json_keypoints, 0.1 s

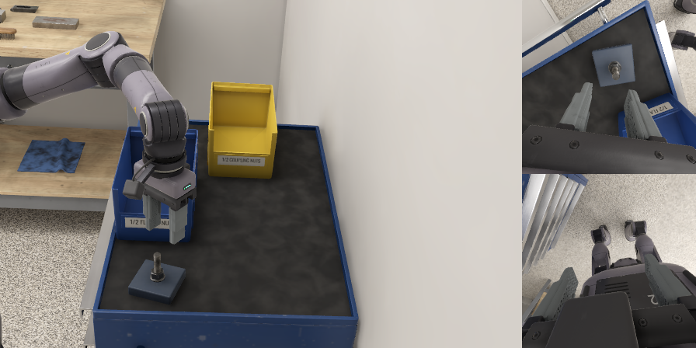R 275 50 245, 0 0 -100, 0 -100 0, 94. L 538 315 133, 0 0 -100, -99 -12 0, 45. Camera 1236 -267 858, -54 63 -55, 73 68 7
{"right": {"points": [274.9, 50.0, 364.6, 274.9, 107.0, 244.6, 274.9, -7.0, 244.5]}, "left": {"points": [537.8, 315.2, 253.4, 506.0, 310.9, 133.3, 570.4, 318.9, 133.4]}}

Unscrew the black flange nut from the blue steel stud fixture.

{"right": {"points": [274.8, 50.0, 364.6, 274.8, 107.0, 244.6, 274.7, -7.0, 244.5]}, "left": {"points": [533.4, 310.4, 241.7, 502.6, 300.4, 121.7, 564.7, 319.1, 121.7]}}
